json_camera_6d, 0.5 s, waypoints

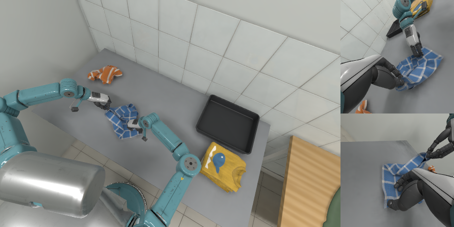R -210 104 948, -6 47 88, -93 -35 12, 38, tips 15 20 124, 21 73 125, 4 73 125. L -368 -33 886, -7 47 88, -95 24 -21, 0, tips 17 -40 125, 21 -54 126, 2 -46 124. Base. Camera 1692, 7 -47 -88
{"right": {"position": [-0.210, 0.104, 0.948], "rotation": [-0.366, 0.809, -0.460, -0.929, -0.350, 0.124], "gripper": 0.038, "thumb": [0.015, 0.020, 0.124], "index": [0.021, 0.073, 0.125], "middle": [0.004, 0.073, 0.125]}, "left": {"position": [-0.368, -0.033, 0.886], "rotation": [0.306, 0.848, -0.432, -0.949, 0.237, -0.208], "gripper": 0.000, "thumb": [0.017, -0.040, 0.125], "index": [0.021, -0.054, 0.126], "middle": [0.002, -0.046, 0.124]}, "base": [0.000, 0.000, 0.000]}

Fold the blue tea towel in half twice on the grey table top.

{"right": {"position": [-0.210, 0.105, 0.951], "rotation": [-0.366, 0.808, -0.462, -0.929, -0.348, 0.126], "gripper": 0.027, "thumb": [0.015, 0.025, 0.124], "index": [0.021, 0.067, 0.125], "middle": [0.004, 0.068, 0.125]}, "left": {"position": [-0.368, -0.034, 0.886], "rotation": [0.306, 0.848, -0.432, -0.949, 0.236, -0.208], "gripper": 0.000, "thumb": [0.018, -0.071, 0.111], "index": [0.020, -0.033, 0.116], "middle": [0.005, -0.039, 0.120]}, "base": [0.000, 0.000, 0.000]}
